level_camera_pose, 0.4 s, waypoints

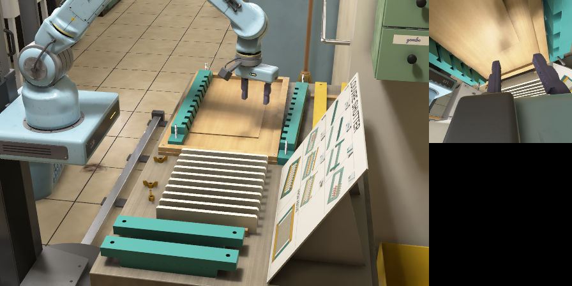R 86 654 1480, -1 100 0, 88 1 -48, 50. Base. Camera 773, 0 47 88, 100 0 0
R522664620499600500588501452050 B500500500

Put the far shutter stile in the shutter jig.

R549676639499600500598501478050
